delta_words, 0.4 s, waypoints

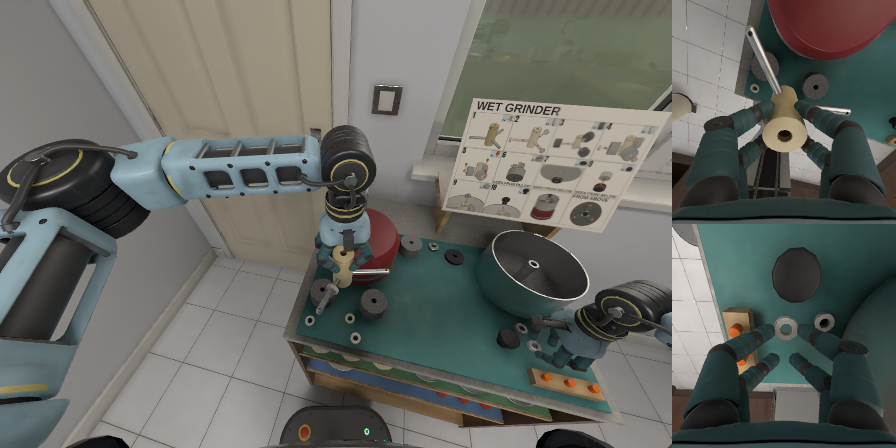R 478 564 143, 4 100 -2, 19 1 98, 22, tips 19 -17 131, 19 22 131, -19 14 130, -19 -13 130. L 13 373 254, 0 100 0, 99 0 13, 18, tips 19 18 130, 19 -17 130, -19 -16 130, -19 16 130. Base. Camera 1443, 0 73 68, 100 0 0

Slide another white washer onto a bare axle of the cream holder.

R left 64 up 72 away 19 tipnear 5 cw 17 tipleft 18 close 15t500502499i500496499m500500500r500500500 L up 1 close 15t498476489i505539474m505538474r505462474 B500500500
